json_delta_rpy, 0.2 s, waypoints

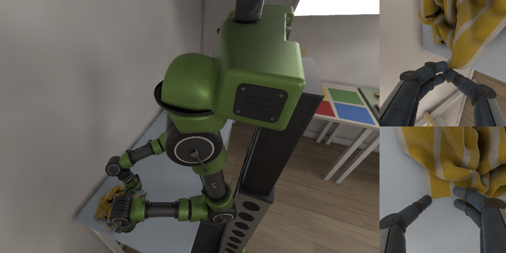R 420 151 843, 1 0 -100, 100 1 1, 33, tips 0 -26 145, 12 24 147, -12 25 147. L 410 326 921, 71 1 -70, -70 -1 -71, 0, tips 0 10 144, 12 -1 146, -12 -2 145. Base. Camera -23 502 1760, 28 -70 -66, -93 -37 0

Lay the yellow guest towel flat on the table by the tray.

{"right": {"position": {"x": -0.3, "y": 3.7, "z": -23.6}, "rotation": {"roll": 0.2, "pitch": 0.3, "yaw": 0.0}, "thumb": {"thumb_x": 0.0, "thumb_y": 0.0, "thumb_z": 0.4}, "index": {"index_x": 0.0, "index_y": 0.9, "index_z": -0.4}, "middle": {"middle_x": 0.0, "middle_y": -0.9, "middle_z": -0.2}}, "left": {"position": {"x": 0.3, "y": 0.3, "z": -0.3}, "rotation": {"roll": 0.0, "pitch": 0.8, "yaw": 0.0}, "thumb": {"thumb_x": 0.0, "thumb_y": -24.2, "thumb_z": -13.6}, "index": {"index_x": 0.0, "index_y": 19.4, "index_z": -11.0}, "middle": {"middle_x": 0.0, "middle_y": 17.8, "middle_z": -9.6}}, "base": {"forward": 0.1, "left": 0.7, "turn_left": 0.0}}
